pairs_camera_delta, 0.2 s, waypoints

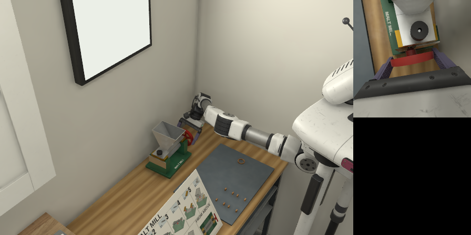R 43 104 2049, -41 86 30, -82 -49 29, 98. Base. Camera 1432, 1 -79 -62

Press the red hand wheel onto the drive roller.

position x=+2 y=-2 z=+2 rotation rx=-0.3 ry=-0.4 rz=-0.2 grip=-10 | base forward=+0 left=+0 turn_left=+0.0
